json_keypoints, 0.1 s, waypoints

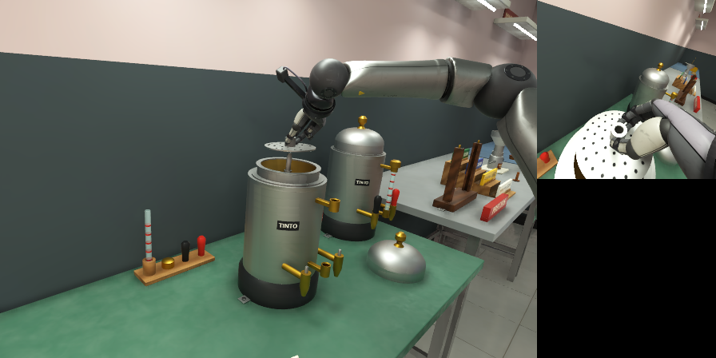R 585 -341 389, 56 -3 -83, -5 -100 0, 19, tips 13 23 104, 20 54 106, 5 54 105, -9 35 47. Base. Camera 279 382 525, 43 -86 -29, -88 -46 7
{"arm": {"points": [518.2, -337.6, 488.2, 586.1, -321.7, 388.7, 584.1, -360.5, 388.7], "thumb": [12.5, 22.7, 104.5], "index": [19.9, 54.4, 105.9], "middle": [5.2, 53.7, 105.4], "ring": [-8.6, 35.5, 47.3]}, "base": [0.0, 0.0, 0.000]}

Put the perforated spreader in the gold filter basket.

{"arm": {"points": [514.0, -335.4, 475.2, 585.8, -328.9, 378.4, 584.5, -353.3, 378.9], "thumb": [13.5, 32.2, 102.4], "index": [19.0, 48.6, 104.5], "middle": [5.1, 49.5, 104.0], "ring": [-8.6, 35.1, 48.0]}, "base": [0.2, 0.0, 0.000]}
